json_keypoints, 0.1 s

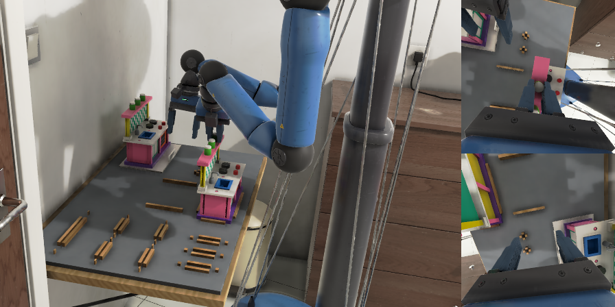R 425 -150 923, 6 18 -98, 100 -1 6, 70. L 299 -43 967, 0 -39 -92, -100 0 -1, 18. Base. Camera 36 1354 1536, 14 -91 -40, -98 -18 7
{"right": {"points": [417.6, -171.4, 1040.5, 380.3, -149.7, 919.8, 470.5, -150.7, 925.6]}, "left": {"points": [298.9, 3.1, 1077.4, 280.1, -43.2, 966.6, 318.6, -43.3, 966.8]}, "base": [0.0, 0.0, 0.000]}

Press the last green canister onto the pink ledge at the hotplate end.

{"right": {"points": [417.2, -171.5, 1040.5, 380.0, -149.7, 919.7, 470.1, -150.6, 925.6]}, "left": {"points": [298.6, 2.9, 1077.0, 289.0, -43.1, 966.1, 309.3, -43.2, 966.2]}, "base": [-0.1, 0.0, 0.000]}
